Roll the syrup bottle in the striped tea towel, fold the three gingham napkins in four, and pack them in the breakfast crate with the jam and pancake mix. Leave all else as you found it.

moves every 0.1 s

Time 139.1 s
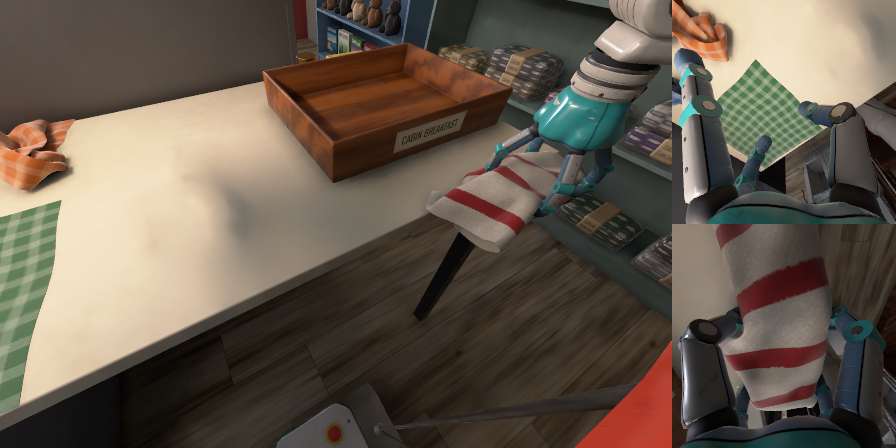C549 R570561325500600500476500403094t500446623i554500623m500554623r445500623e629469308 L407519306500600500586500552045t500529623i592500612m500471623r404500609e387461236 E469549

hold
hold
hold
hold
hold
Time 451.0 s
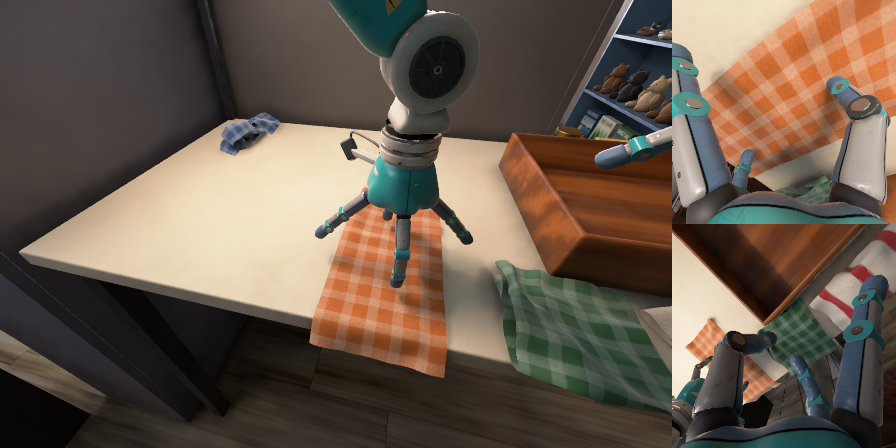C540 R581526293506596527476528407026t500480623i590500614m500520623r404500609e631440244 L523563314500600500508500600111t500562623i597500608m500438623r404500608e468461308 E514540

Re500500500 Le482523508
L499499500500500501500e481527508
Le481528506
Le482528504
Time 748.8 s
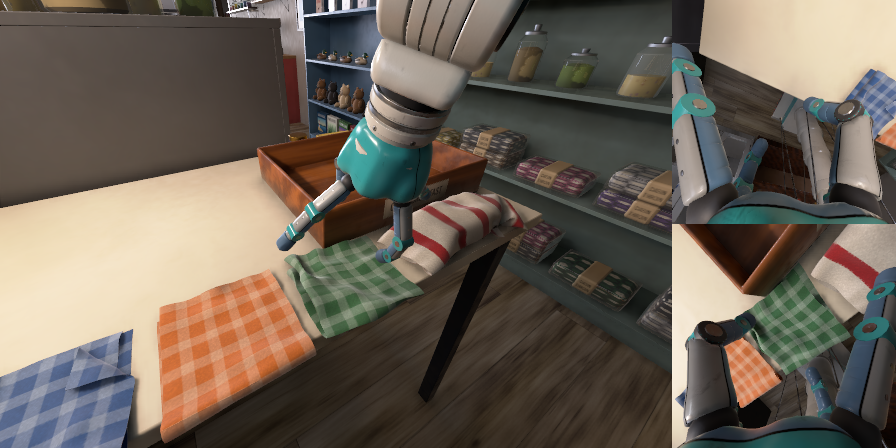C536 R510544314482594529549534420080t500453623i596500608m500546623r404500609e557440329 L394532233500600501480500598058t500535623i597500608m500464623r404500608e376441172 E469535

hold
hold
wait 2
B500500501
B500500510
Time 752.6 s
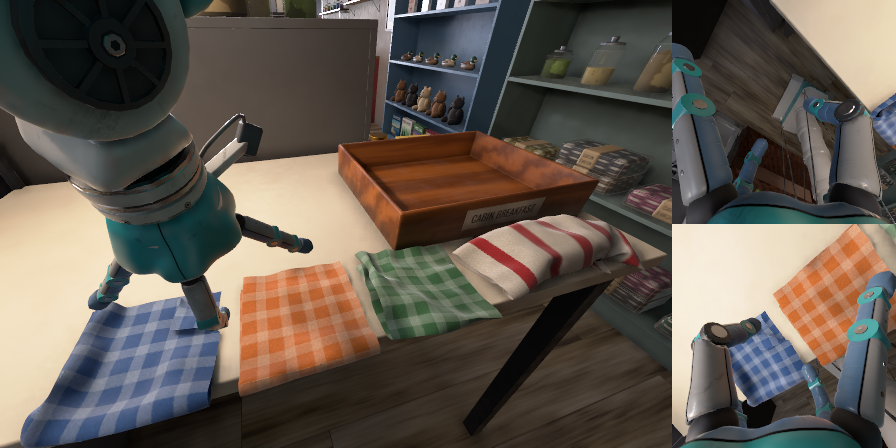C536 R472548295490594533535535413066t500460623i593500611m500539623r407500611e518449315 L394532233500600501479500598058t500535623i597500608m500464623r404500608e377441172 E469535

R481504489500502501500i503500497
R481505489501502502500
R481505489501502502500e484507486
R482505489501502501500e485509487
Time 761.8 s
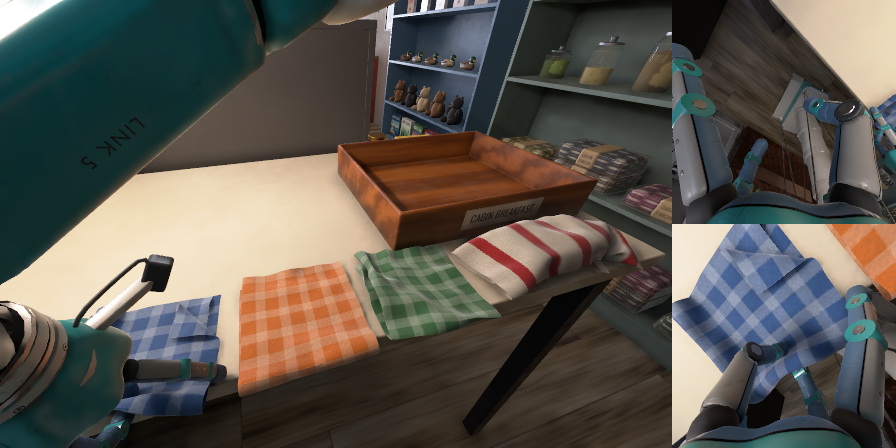C536 R455568276492596527527528408000t500497621i580500620m500511620r419500619e507483305 L394532233500600501479500598058t500535623i597500608m500464623r404500608e377441172 E469535

Rr506500503
Ri499500500r505500502
Ri499500500
Ri499500500
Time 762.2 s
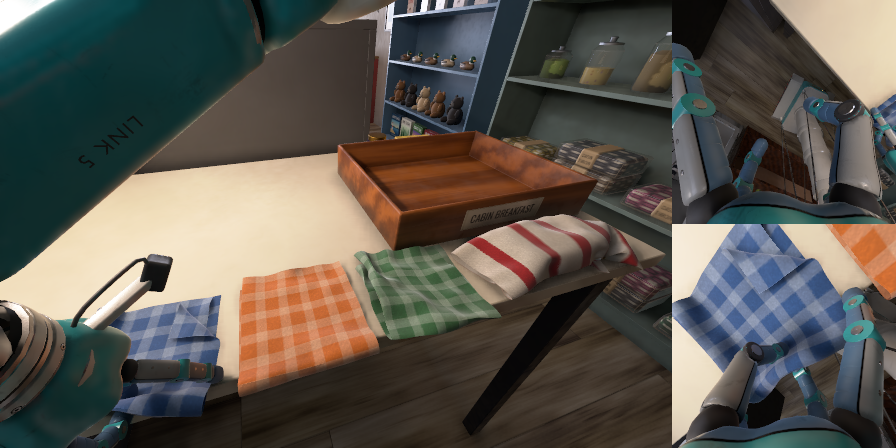C536 R455568276492596527527528408000t500497621i577500621m500511620r424500621e507483305 L394532233500600501479500598058t500535623i597500608m500464623r404500608e377441172 E469535

hold
R500496501
R500490502
R499486504
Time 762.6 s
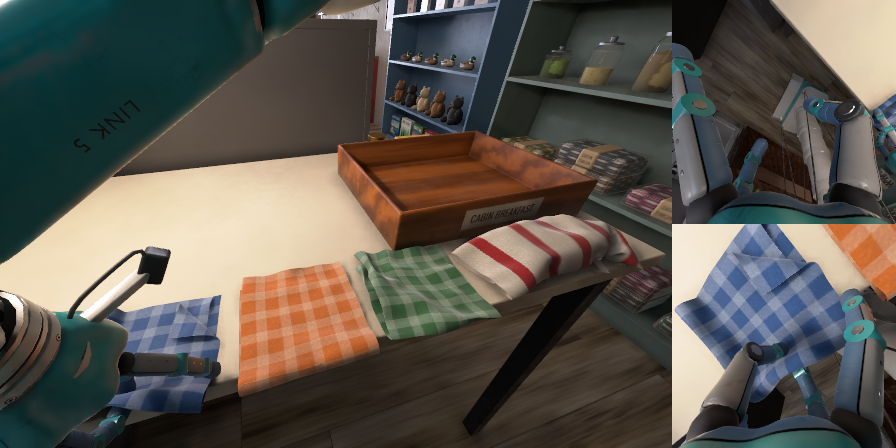C536 R454565277492596527527528408000t500497621i575500622m500511620r425500622e507482305 L394532233500600501479500598058t500535623i597500608m500464623r404500608e377441172 E469535

R499485505
R498485506
R498485506
R498484507
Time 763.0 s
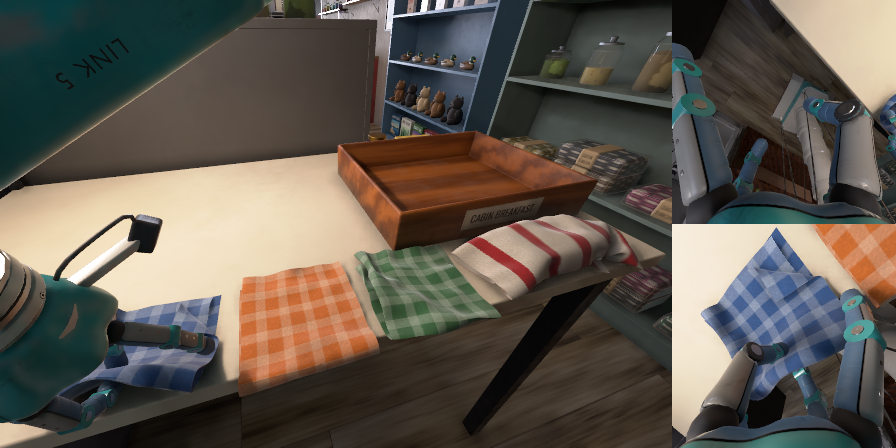C536 R453559280492596527527528408000t500497621i575500622m500511620r425500622e508478307 L394532233500600501479500598058t500535623i597500608m500464623r404500608e377441172 E469535

R498484508
R498484510
R498483511
R498483512
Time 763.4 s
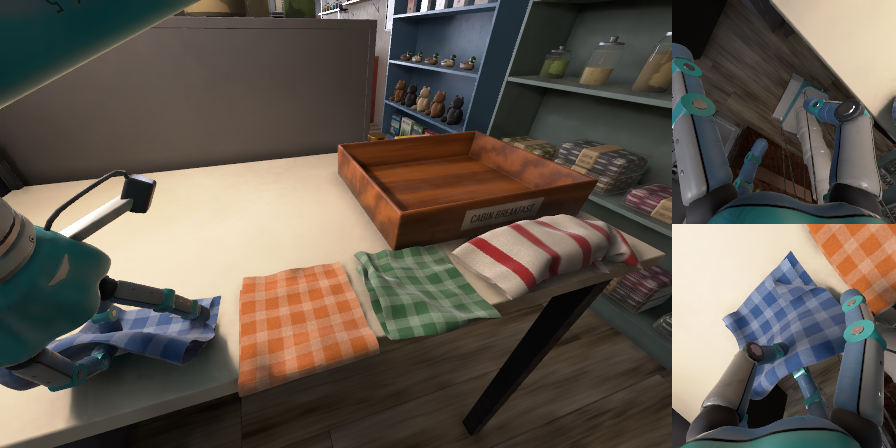C536 R452553284492596527527528408000t500497621i575500622m500511620r425500622e510474310 L394532233500600501479500598058t500535623i596500608m500464623r404500608e377441172 E469535

R498483513
R497482513
R498482513
R499481513500499500500
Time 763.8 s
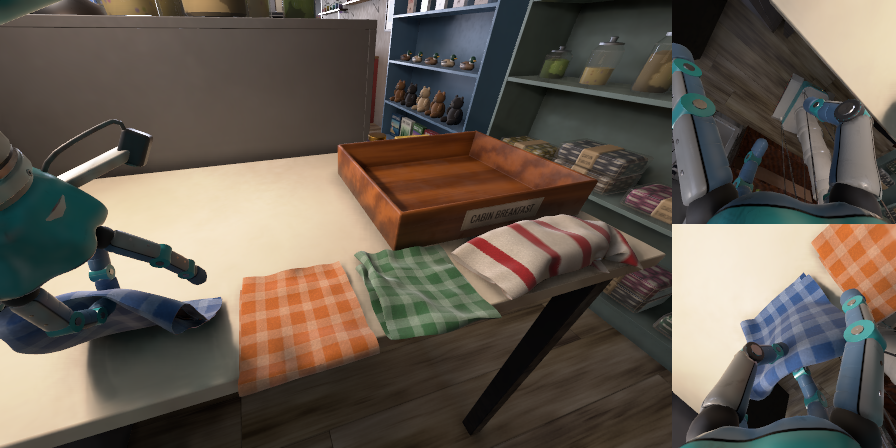C536 R451546290492596527527528408000t500497621i575500622m500511620r425500622e512469313 L394532233500600501479500598058t500535623i597500608m500464623r404500608e377441172 E469535

R500480513500497500500
R501479514500495500500
R503478515500495500500
R506477515500496500500
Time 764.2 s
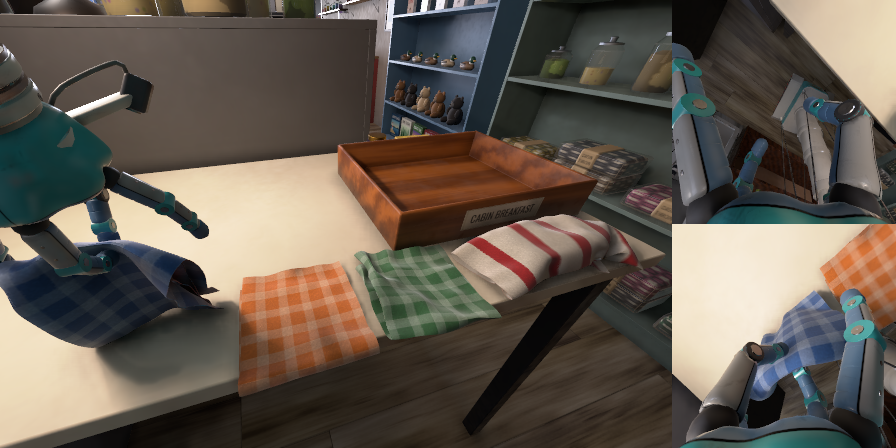C536 R452537296490596526533528410000t500497621i575500622m500511620r425500622e516464316 L394532233500600501479500598058t500535623i596500608m500464623r404500608e377441172 E469535

R507478515500496500500
R508480516500495500500e515486510
R509483516500495500500e515485509
R509486516500494500500e517490510
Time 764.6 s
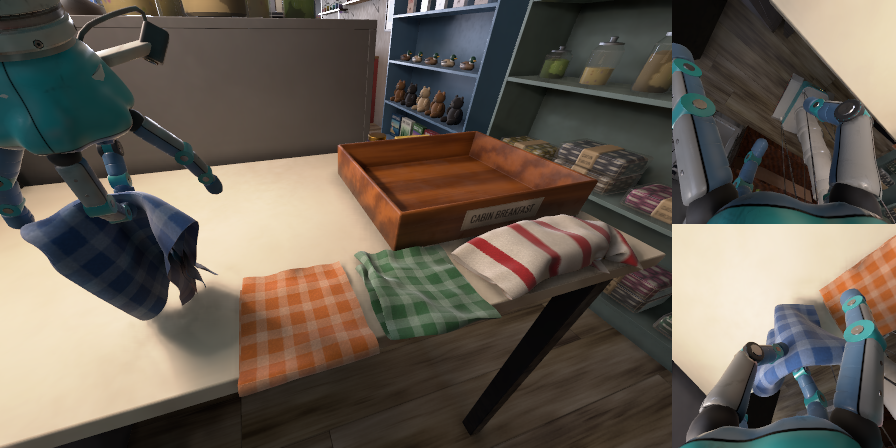C536 R455529303488596525540528413000t500497621i575500622m500511620r425500622e523457321 L394532233500600501479500598058t500535623i597500608m500464623r404500608e377441172 E469535

R511488515500491500500e519493511
R513489516500489500500
R515489516500488500500
R517490517500488500500
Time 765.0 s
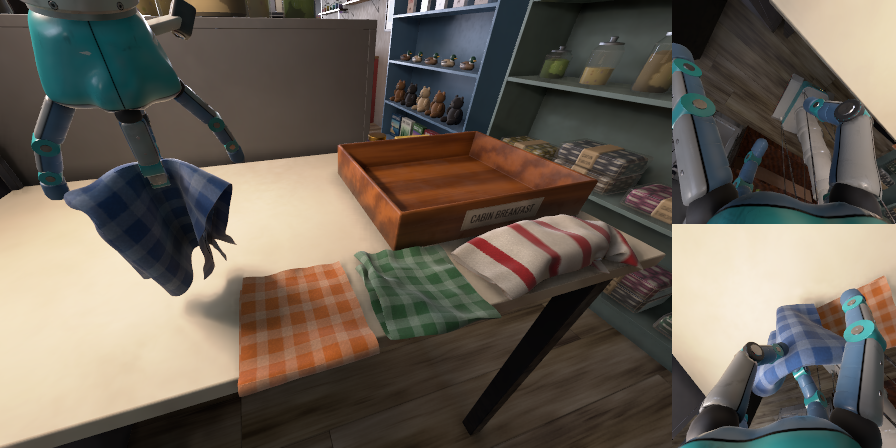C536 R461525311484596523554528420000t500497621i575500622m500511620r425500622e532455326 L394532233500600501479500598058t500535623i597500608m500464623r404500608e377441172 E469535

R519491517500489500500
R520491517500489500500
R521491518501488500500
R522491518501488501500
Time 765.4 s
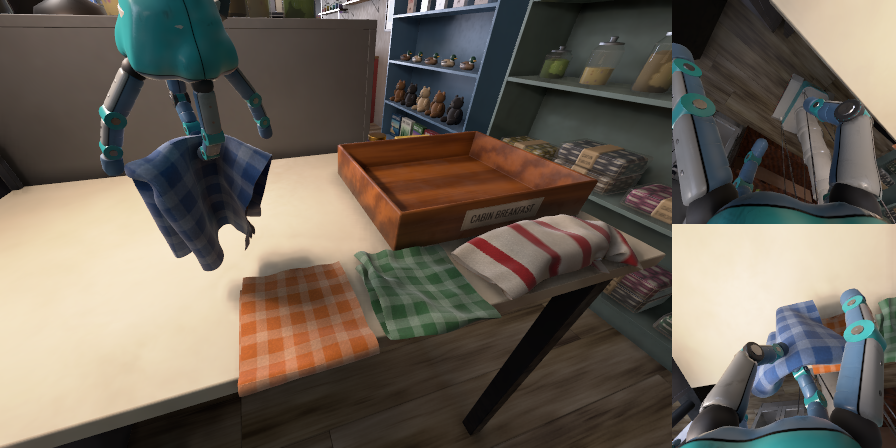C536 R469522319480596521567528431000t500497621i575500622m500511620r425500622e544452330 L394532233500600501479500598058t500535623i597500608m500464623r404500608e377441172 E469535

R523492518500488501500
R524493518500489500500
R524494518500489500500
R523495517500488500500
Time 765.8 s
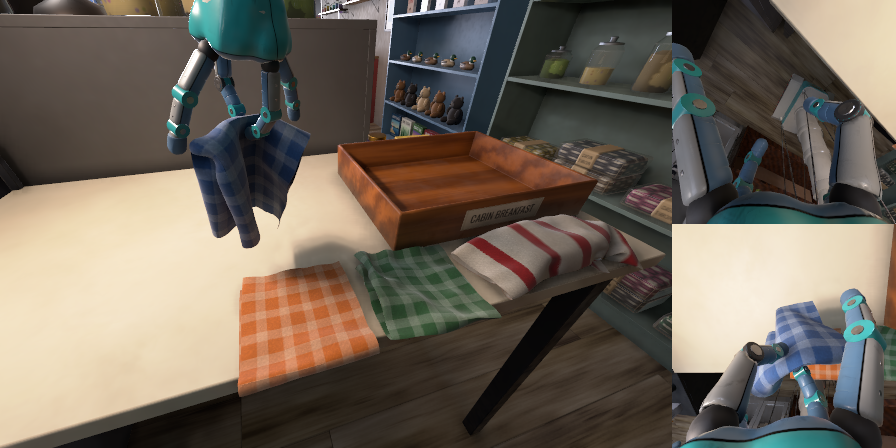C536 R479519326476596517577529443000t500497621i575500622m500511620r425500622e559452333 L394532233500600501479500598058t500535623i597500608m500464623r404500608e377441172 E469535

R523496517500488500500
R523496517500489500500e530498500
R523496516500489500500e528498499
R522497515501489500500e527499498
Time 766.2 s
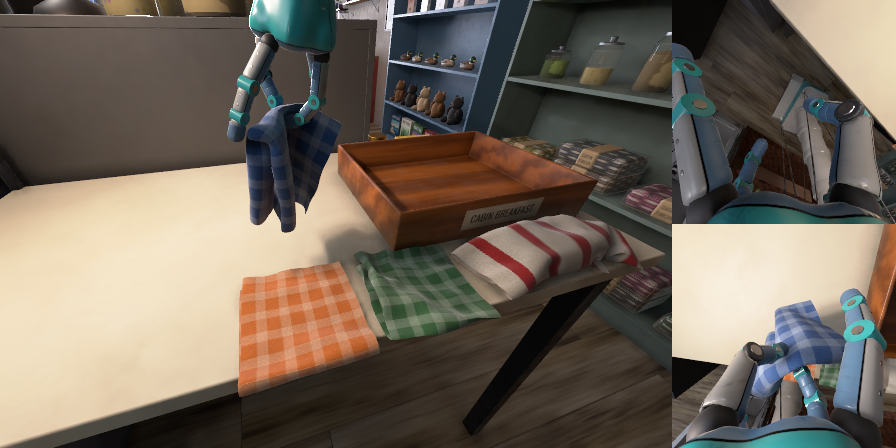C536 R489518334474596513586529458000t500497621i575500622m500511620r425500622e572451333 L394532233500600501479500598058t500535623i597500608m500464623r404500608e377441172 E469535

R521499515500489501500e526499497
R521499515500490501500e525502497
R521498515500491501500e525501496
R521499514500490501500
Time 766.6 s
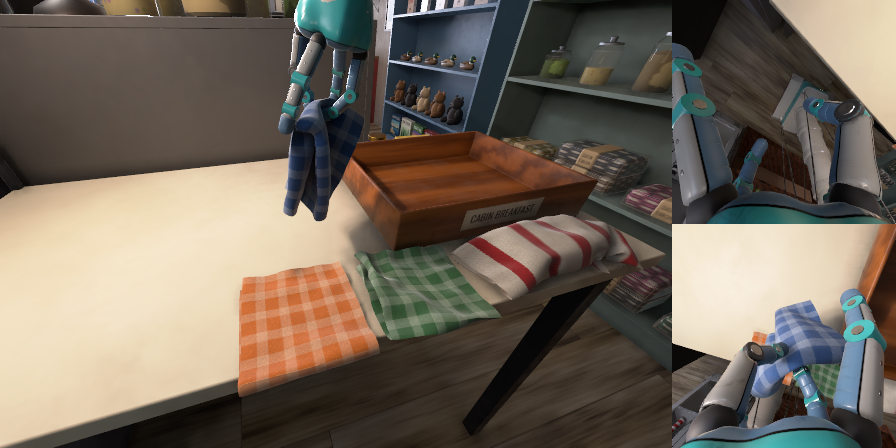C536 R497518340471595509591530471000t500497621i575500622m500511620r425500622e583451332 L394532233500600501479500598058t500535623i597500608m500464623r404500608e377441172 E469535

R521499514500490501500
R521498514500490500500
R521499513500490500500
R521499513500491501500
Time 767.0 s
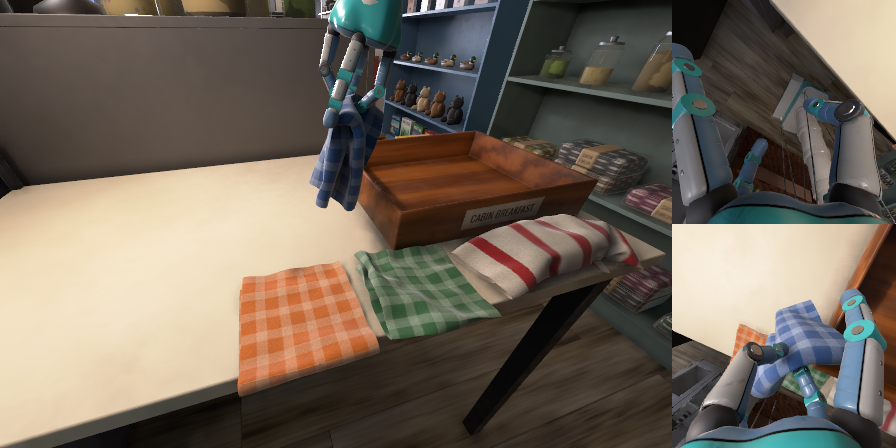C536 R506518346469595504594531485000t500497621i575500622m500511620r425500622e591452330 L394532233500600501479500598058t500535623i597500608m500464623r404500608e377441171 E469535

R521499514500491501500
R521498514501490501500
R521498513501490501500
R522499513500490501500
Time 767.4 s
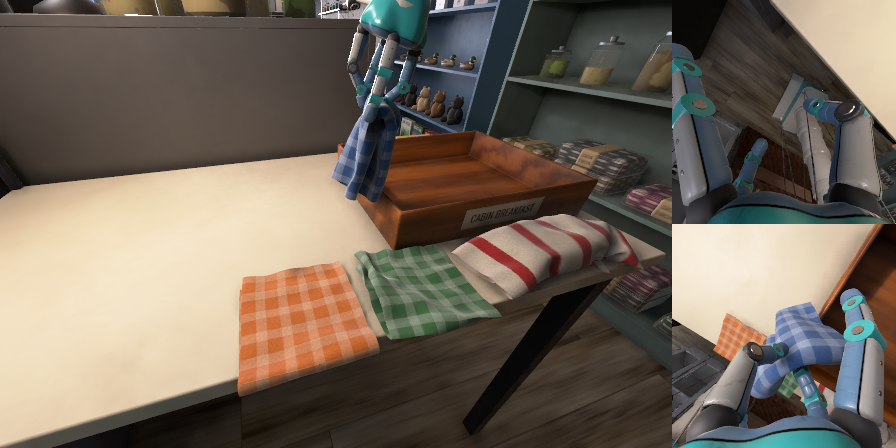C536 R515518352467595500595533498000t500497621i575500622m500511620r425500622e598453327 L394532233500600501479500598058t500535623i597500608m500464623r404500608e377441171 E469535

R521499513500490500500
R521499513500490500500
R521498512500490501500
R522499512500490501500
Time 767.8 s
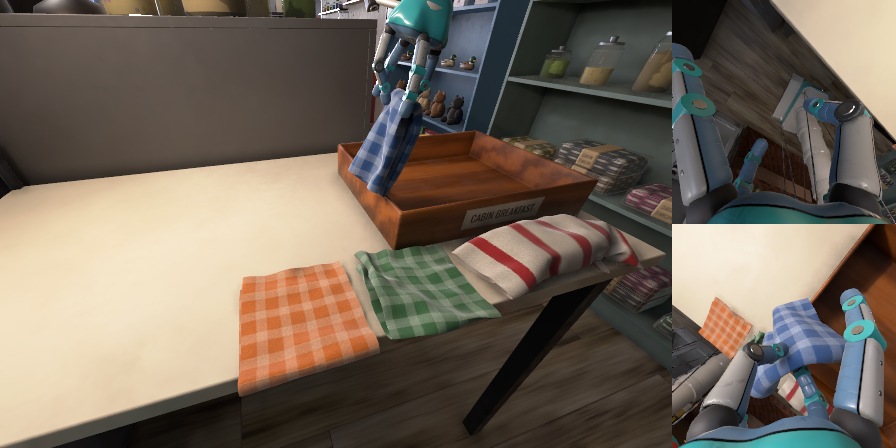C536 R524518358467594495593533513000t500497621i575500622m500511620r425500622e603454325 L394532233500600501479500598058t500535623i597500608m500464623r404500608e377441171 E469535

R522499512500491501500
R521499511500491501500
R521498511500490501500
R517498508500492500500
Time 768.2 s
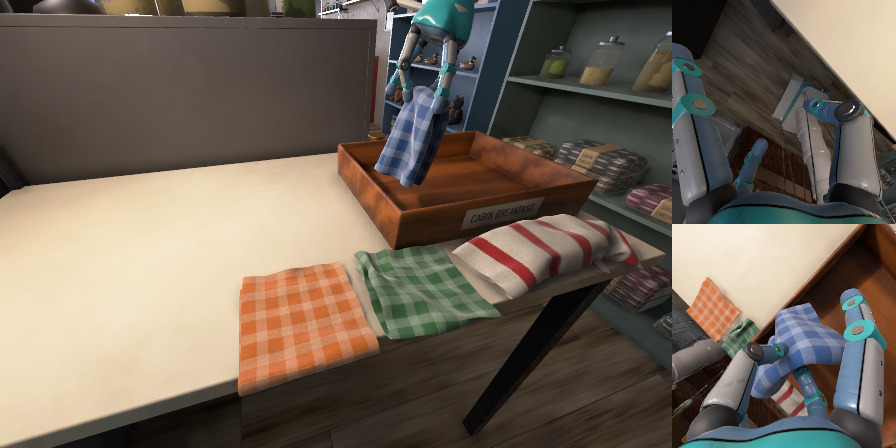C536 R533518363467594490590535525000t500497621i575500622m500511620r425500622e607455324 L394532233500600501479500598058t500535623i597500608m500464623r404500608e377441171 E469535

hold
R501499500
hold
hold
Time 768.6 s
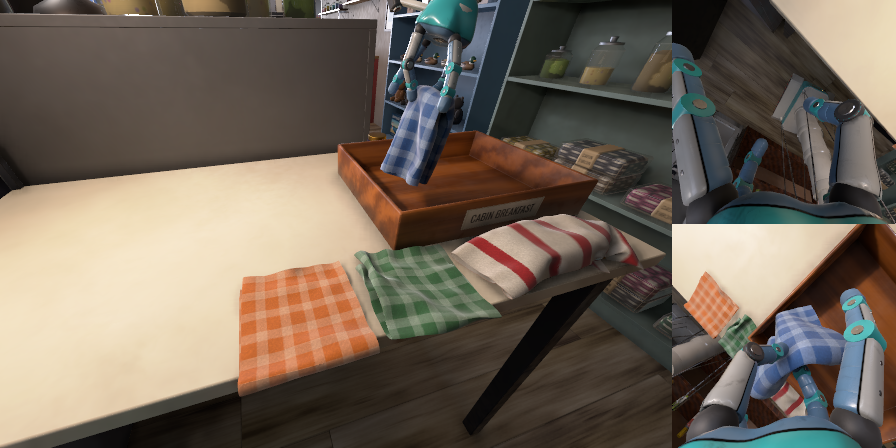C536 R534518364467594490590534527000t500497621i575500622m500511620r425500622e607456323 L394532233500600501479500598058t500535623i597500608m500464623r404500608e377441171 E469535

hold
hold
hold
hold
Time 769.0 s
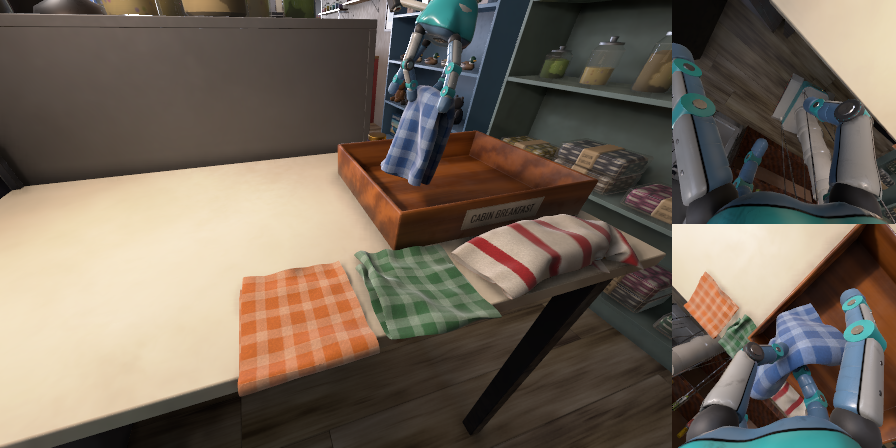C536 R534518364467594490590534527000t500497621i575500622m500511620r425500622e607456324 L394532233500600501479500598058t500535623i597500608m500464623r404500608e377441171 E469535

hold
hold
hold
hold
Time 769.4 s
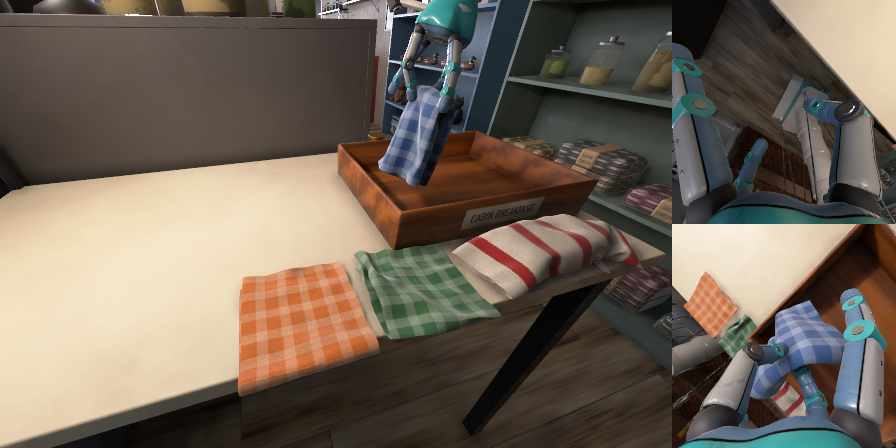C536 R534518364467594490590534527000t500497621i575500622m500511620r425500622e607456323 L394532233500600501479500598058t500535623i597500608m500464623r404500608e377441171 E469535

hold
hold
hold
hold
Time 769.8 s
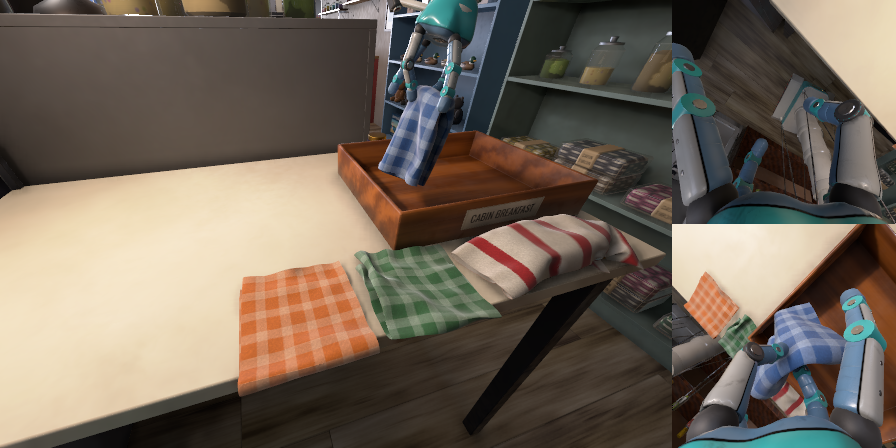C536 R534518364467594490590534527000t500497621i575500622m500511620r425500622e607456324 L394532233500600501479500598058t500535623i597500608m500464623r404500608e377441171 E469535

hold
hold
hold
hold
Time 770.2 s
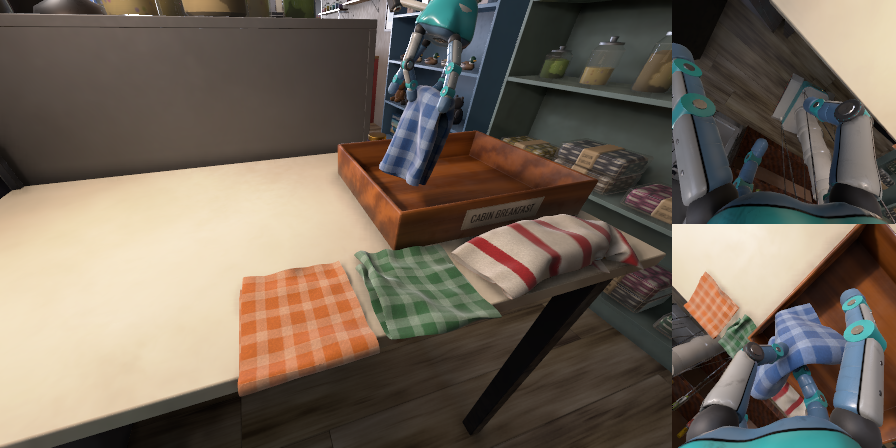C536 R534518364467594490590534527000t500497621i575500622m500511620r425500622e607456323 L394532233500600501479500598058t500535623i597500608m500464623r404500608e377441171 E469535

hold
hold
hold
hold
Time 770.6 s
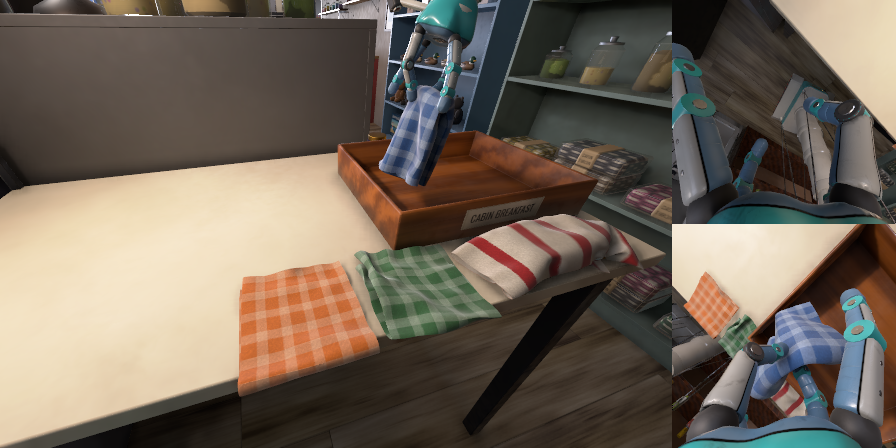C536 R534518364467594490590534527000t500497621i575500622m500511620r425500622e607456323 L394532233500600501479500598058t500535623i597500608m500464623r404500608e377441171 E469535

hold
R501506500
R501513499
R501516499e499502501
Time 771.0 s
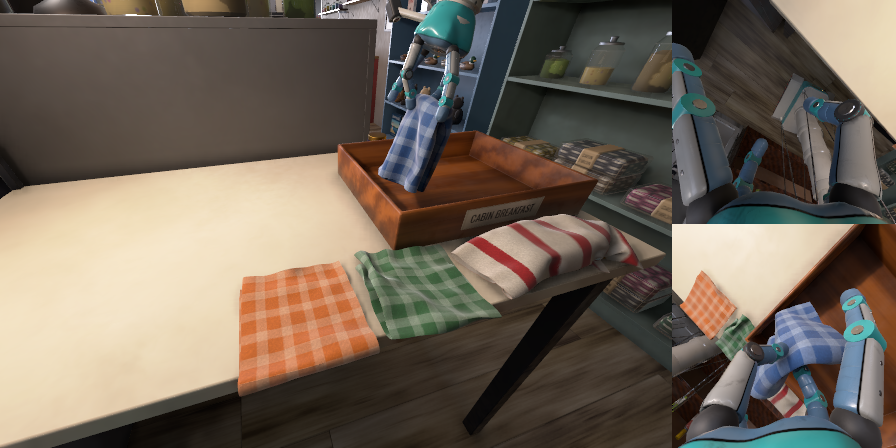C536 R534522364467594490590534527000t500497621i575500622m500511620r425500622e607457324 L394532233500600501479500598058t500535623i597500608m500464623r404500608e377441171 E469535

R502515499
R502513499
R503513499
R503513500
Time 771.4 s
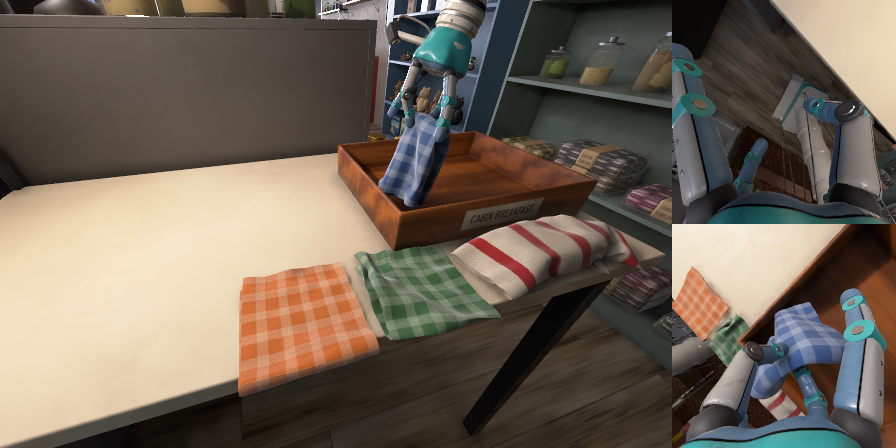C536 R535529363467594490590534527000t500497621i575500622m500511620r425500622e606459324 L394532233500600501479500598058t500535623i597500608m500464623r404500608e377441172 E469535

R503512500
R504510500500500501500
R506509500500500502500
R508508501500500503500
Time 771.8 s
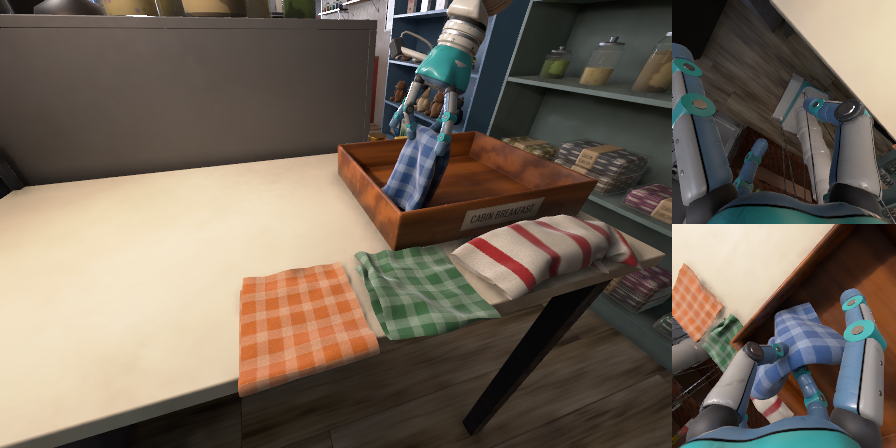C536 R536534364465593490589536527000t500497621i575500622m500511620r425500622e607461324 L394532233500600501479500598058t500535623i597500608m500464623r404500608e377441172 E469535

R511509502
R512508503500500502500
R512508503499500502500
R512507503499500502500
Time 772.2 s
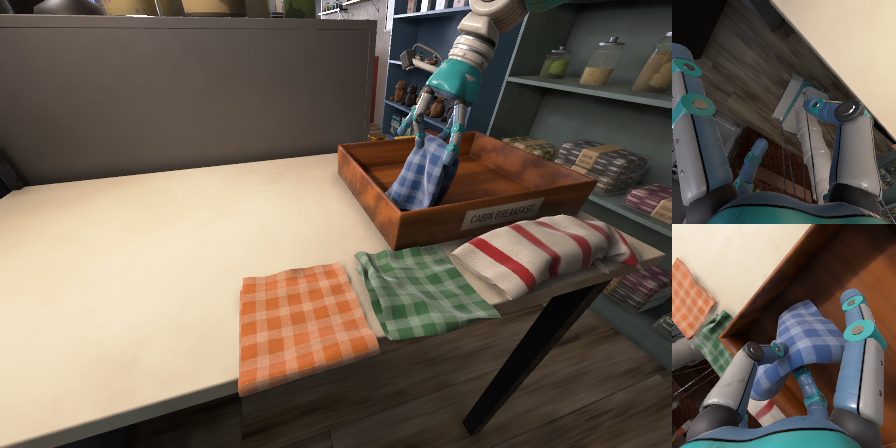C536 R541538365463592489588539526000t500497621i575500622m500511620r425500622e609463323 L394532233500600501479500598058t500535623i597500608m500464623r404500608e377441172 E469535

R511508502499500502500
R510508502500500503500
R509508502500500503500
R509508502500500502500
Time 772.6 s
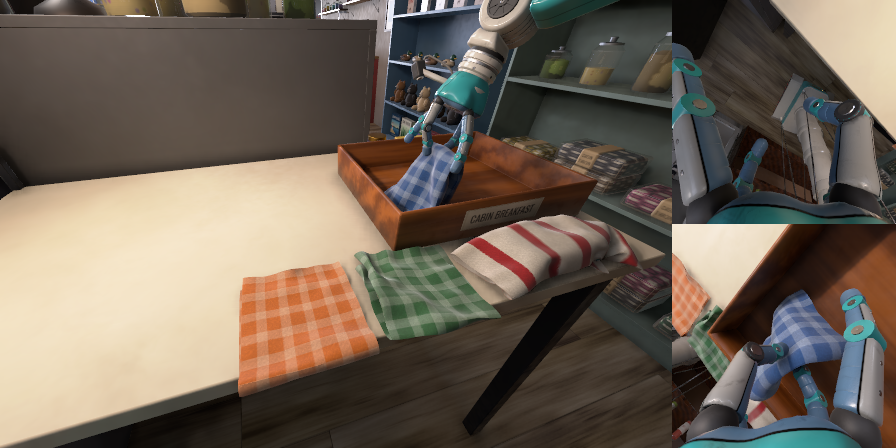C536 R545542366459591488587542526000t500497621i575500622m500511620r425500622e611465322 L394532233500600501479500598058t500535623i597500608m500464623r404500608e377441172 E469535

R509508502499500502500
R509508502499500502500
R508508501499500502500
R508509501500500502500
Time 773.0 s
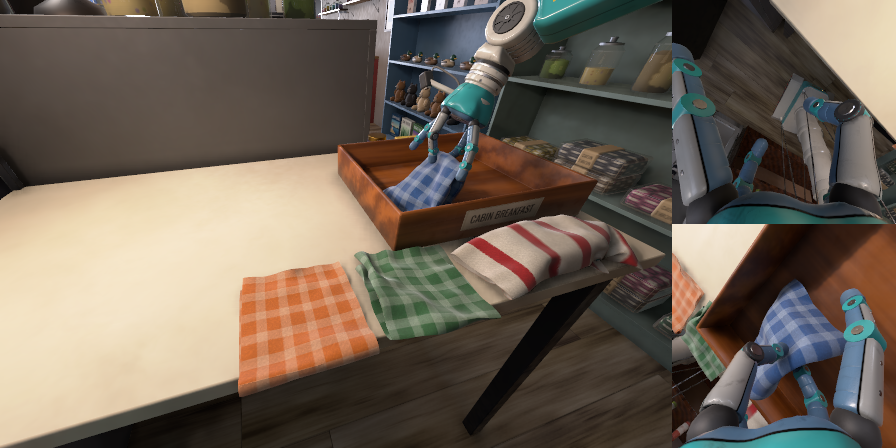C536 R549546367457589487585545526000t500497621i575500622m500511620r425500622e612467322 L394532233500600501479500598058t500535623i597500608m500464623r404500608e377441172 E469535

R508509502500500503500
R508508502
R507508502499500502500
R506508501499500502500
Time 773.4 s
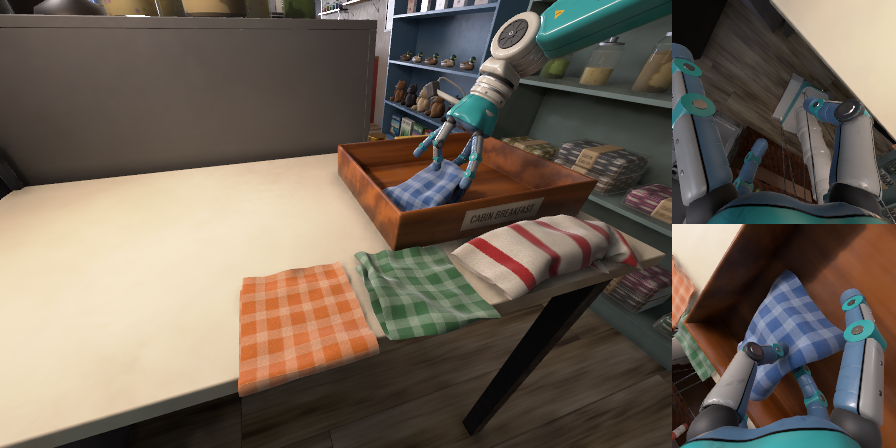C536 R552550368454587486584548525000t500497621i575500622m500511620r425500622e612470321 L394532233500600501479499598058t500535623i597500608m500464623r404500608e377441172 E469535

R506508501
R506508501500500502500
R505508500
R505508501500500501500
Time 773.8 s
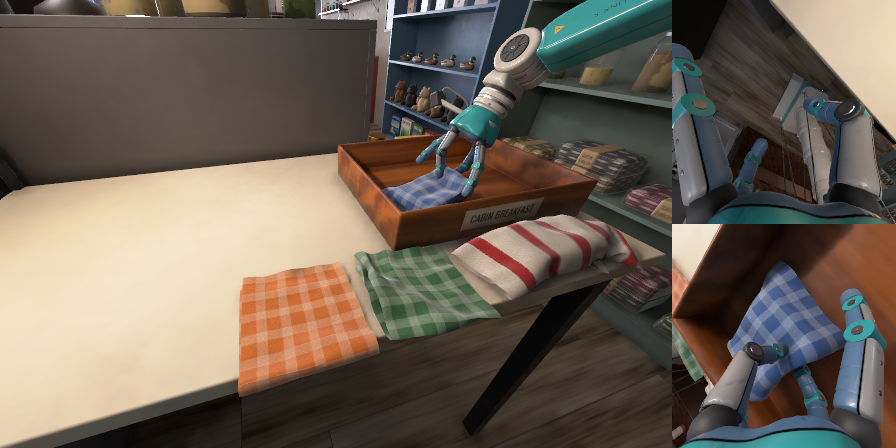C536 R554554369452586486583550525000t500497621i575500622m500511620r425500622e612473321 L394532233500600501479500598058t500535623i597500608m500464623r404500608e377441172 E469535

R504507501500500501500
R503504500
R501501499500501501500
hold
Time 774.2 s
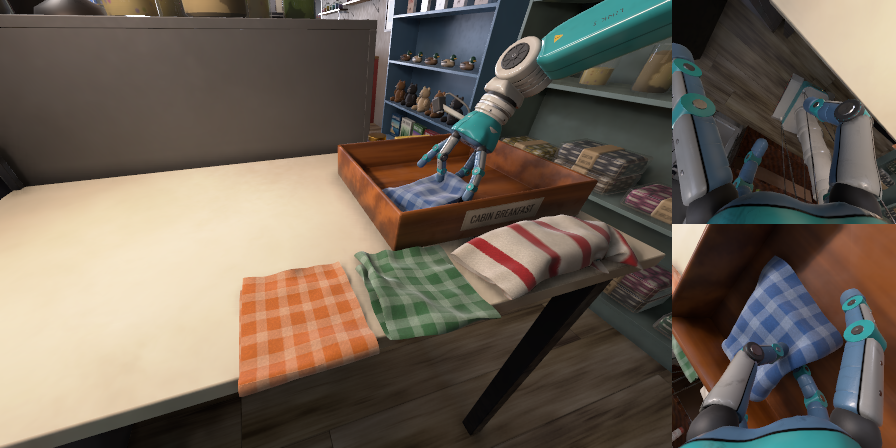C536 R555556369450586486582552524000t500497621i575500622m500511620r425500622e612475321 L394532233500600501479500598058t500535623i597500608m500464623r404500608e377441172 E469535

R501498500500500500500
R501498500
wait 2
R500499499
hold
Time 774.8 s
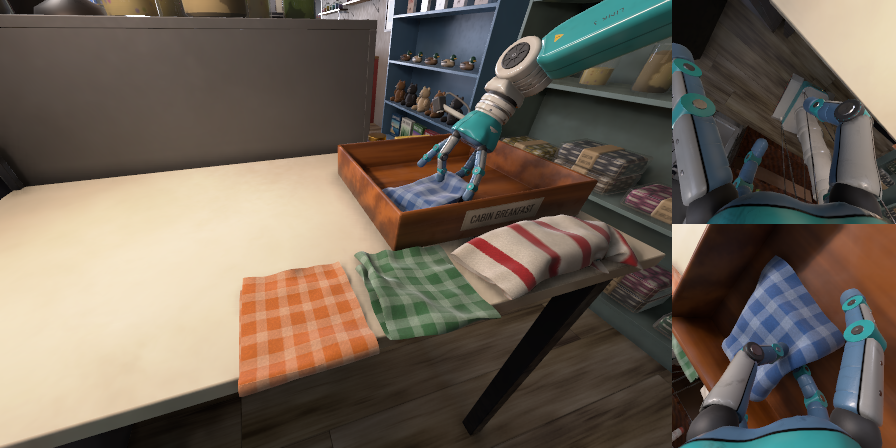C536 R555556369451586486582551525000t500497621i575500622m500511620r425500622e612475321 L394532233500600501479500598058t500535623i597500608m500464623r404500608e377441172 E469535

R502499500
R506500501
R509500502
R510500502
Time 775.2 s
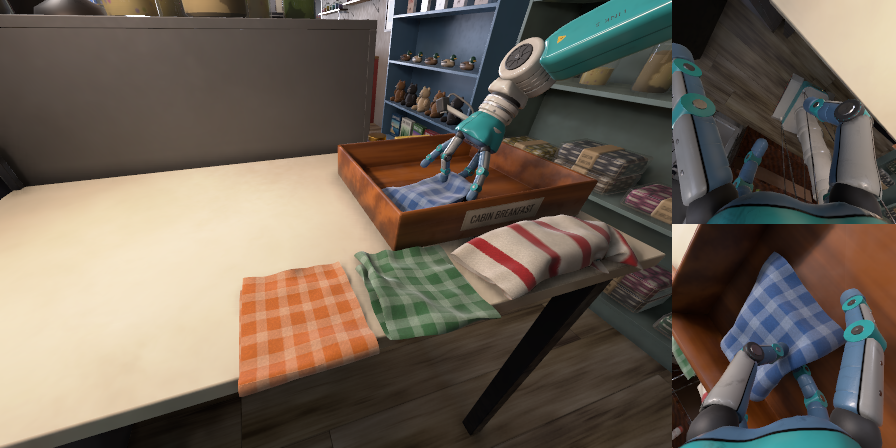C536 R557556370451586486582551525000t500497621i575500622m500511620r425500622e613475321 L394532233500600501479500598058t500535623i597500608m500464623r404500608e377441172 E469535

R509500502
R509500502
R510500503
R510500503
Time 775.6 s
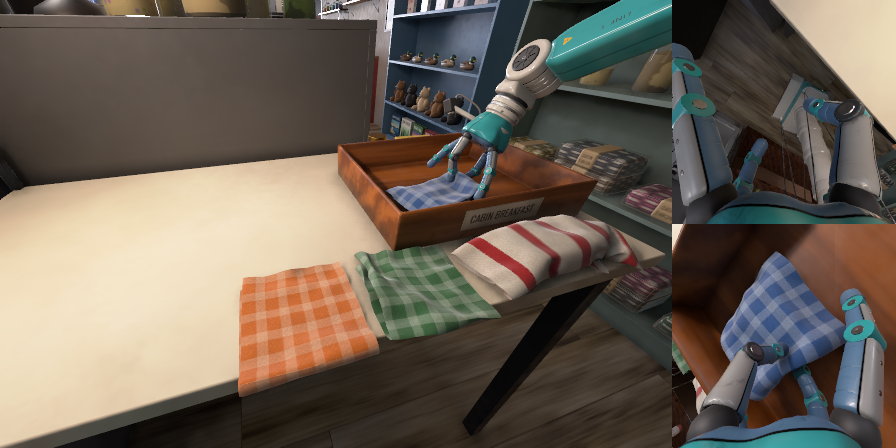C536 R561557371451586486582551525000t500497621i575500622m500511620r425500622e613476321 L394532233500600501479500598058t500535623i597500608m500464623r404500608e377441172 E469535

R509500502
R509500502
R510500502
R510500502
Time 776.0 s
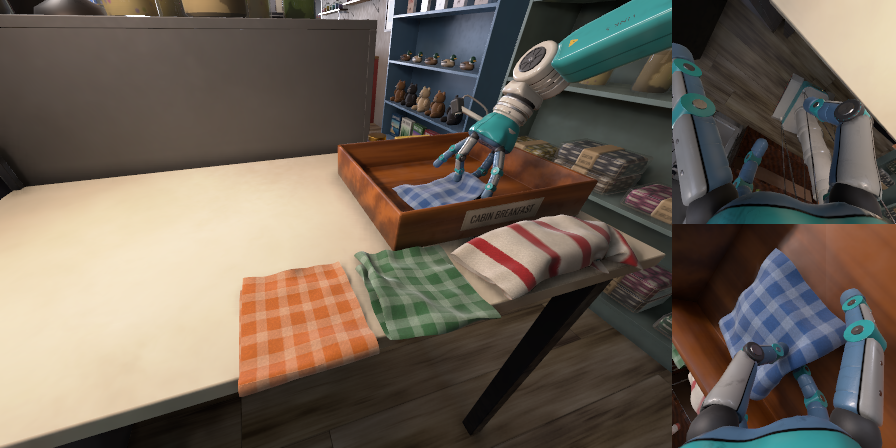C536 R565558372450586486582552524000t500497621i575500622m500511620r425500622e614476320 L394532233500600501479500598058t500535623i597500608m500464623r404500608e377441172 E469535

R508500501
hold
R501499500
hold
hold
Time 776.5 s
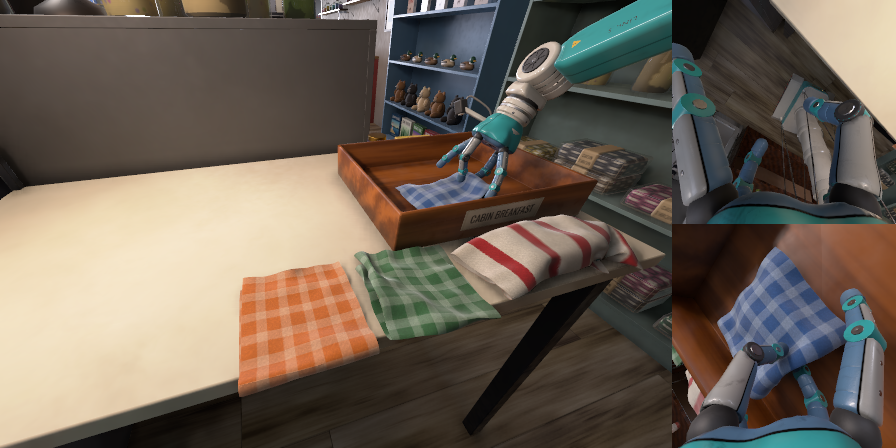C536 R567558373451586486582551524000t500497621i575500622m500511620r425500622e614477320 L394532233500600501479500598058t500535623i597500608m500464623r404500608e377441172 E469535

R497491499500500499500
R493485498500500498500
R491482497501500497500
R491481496501500497500e502483499
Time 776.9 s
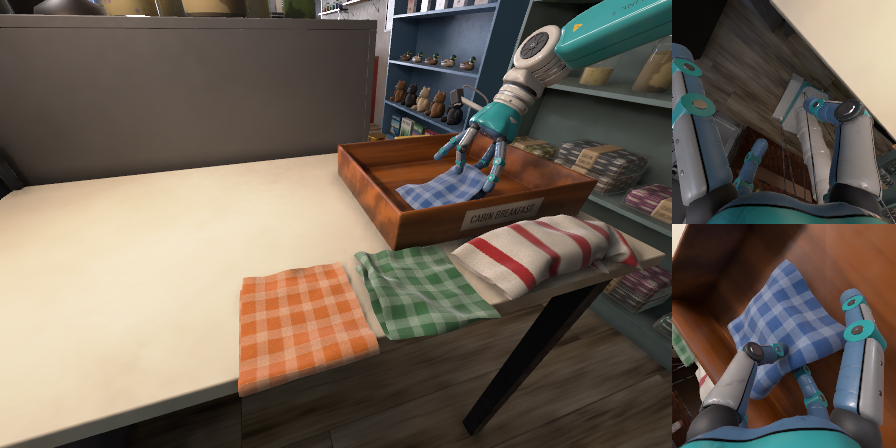C536 R564552372453587486584549525000t500497621i575500622m500511620r425500622e614473320 L394532233500600501479500598058t500535623i597500608m500464623r404500608e377441172 E469535

R490481496501500497500
R489481496501500497500
R488481496
R489480496501500498500
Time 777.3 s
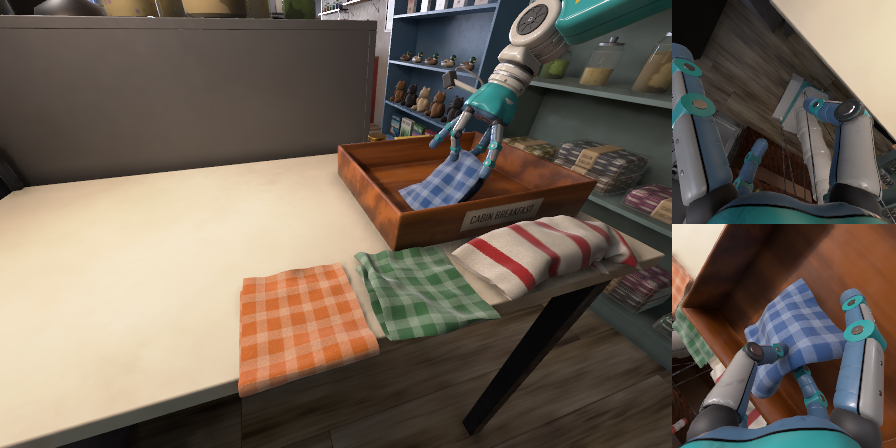C536 R559545371457589487586545525000t500497621i575500622m500511620r425500622e615467320 L394532233500600501479500598058t500535623i597500608m500464623r404500608e377441172 E469535

R488479496501500497500
R486478495501500496500
R485477495500500496500
R484477495500500497500
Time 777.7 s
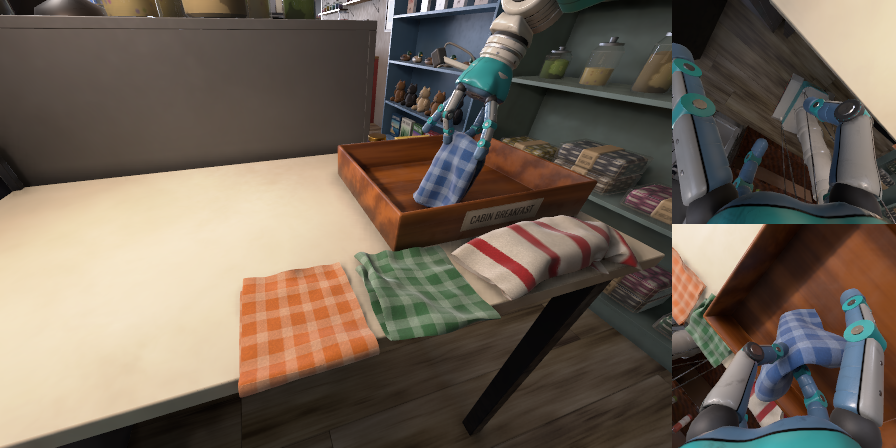C536 R553536369462592488588540526000t500497621i575500622m500511620r425500622e614463320 L394532233500600501479500598058t500535623i597500608m500464623r404500608e377441172 E469535

R483477495501500497500
R483477494501499497500
R482479494501500497500
R481481494501500497500
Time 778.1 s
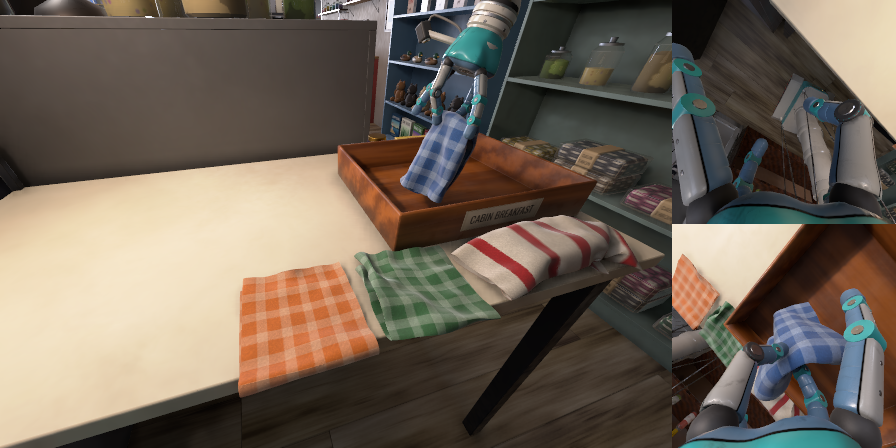C536 R545527366466594490590535527000t500497621i575500622m500511620r425500622e613459320 L394532233500600501479500598058t500535623i597500608m500464623r404500608e377441172 E469535

R479483493501500497500
R478484493
R476484493500500499500
R476485492500500498500
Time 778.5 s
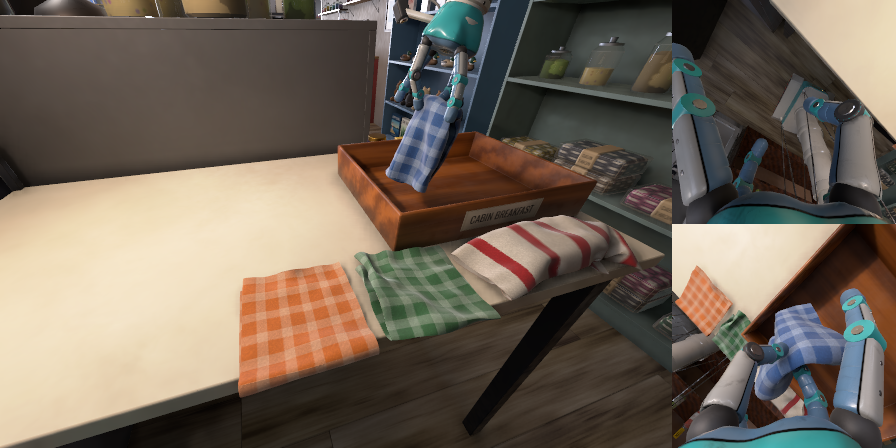C536 R536521364469595491591533527000t500497621i575500622m500511620r425500622e608457323 L394532233500600501479500598058t500535623i596500608m500464623r404500608e377441172 E469535

R476486492e486494507
R475488492501500499500e485494507
R476491492501500498500
R477494492
